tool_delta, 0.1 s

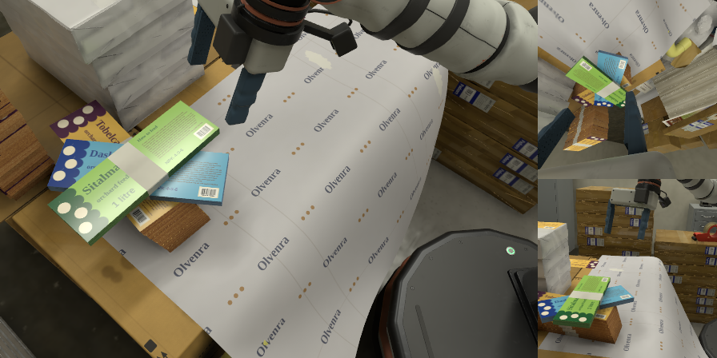R -19 374 318, -27 95 -15, 49 0 -87, 96. Camera 1137, 4 85 52, 100 -5 0

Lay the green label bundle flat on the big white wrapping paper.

R491480498496489488500
